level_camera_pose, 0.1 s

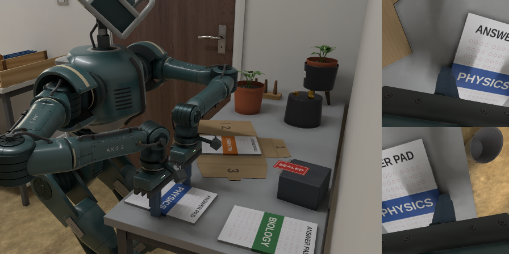R -85 554 785, 0 100 -1, -46 -1 -89, 0. L -8 557 932, 0 100 -1, -45 -1 -90, 0. Base. Camera 569, 0 38 92, 100 -1 0
R479639446500600499454499411000 L498639483500600499455499410000 B500500500

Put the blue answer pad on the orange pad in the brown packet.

R480638448500600500454499411000 L497639482500600498455498411000
